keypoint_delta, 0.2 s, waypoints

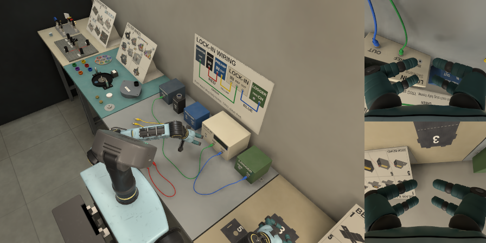R 372 999 386, 72 57 40, -48 0 88, 24, tips 19 -20 109, 19 20 109, -19 19 109, -19 -20 109. L 66 1103 935, 42 80 42, -84 18 50, 23, tips 19 19 109, 19 -20 109, -19 -20 109, -19 20 109. Base. Camera 1194, 0 72 70, 100 0 0

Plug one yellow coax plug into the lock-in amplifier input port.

R500500500502500496498500504t500500500i500500500m500501500r500500500 L428508516505463545516443562t500501500i500500500m500500500r500500500 B500500500
